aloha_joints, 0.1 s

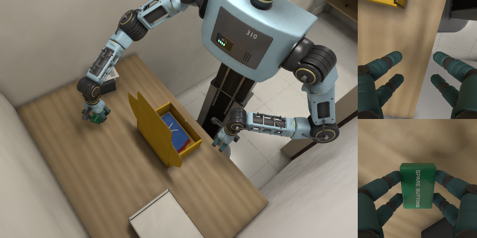R joints 32 41 -49 59 56 -68 75, 480 -374 82, 0 0 -100, 41 -91 0, 39, tips 18 -27 131, 19 29 131, -19 28 131, -19 -27 131. L joints -12 42 -50 127 15 -86 58, 206 147 123, 0 0 -100, -100 2 0, 40, tips 19 29 131, 19 -28 131, -19 -28 131, -19 28 131. Torso joints 923. Base. Camera 773 209 1129, -45 -24 -86, -64 76 12
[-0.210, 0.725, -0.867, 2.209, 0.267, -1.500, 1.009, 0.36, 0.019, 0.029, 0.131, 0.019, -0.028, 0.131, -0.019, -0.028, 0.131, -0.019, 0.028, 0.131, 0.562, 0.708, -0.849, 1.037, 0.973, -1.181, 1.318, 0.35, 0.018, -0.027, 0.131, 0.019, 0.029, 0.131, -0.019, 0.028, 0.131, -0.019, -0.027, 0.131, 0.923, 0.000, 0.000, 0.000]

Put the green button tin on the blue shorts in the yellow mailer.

[-0.212, 0.726, -0.868, 2.210, 0.265, -1.500, 1.010, 0.36, 0.019, 0.028, 0.130, 0.019, -0.028, 0.131, -0.019, -0.027, 0.131, -0.019, 0.028, 0.131, 0.491, 0.832, -0.848, 1.233, 1.029, -1.324, 1.316, 0.22, 0.018, -0.011, 0.126, 0.019, 0.004, 0.123, -0.019, 0.004, 0.123, -0.019, -0.004, 0.123, 0.923, 0.000, 0.000, 0.000]
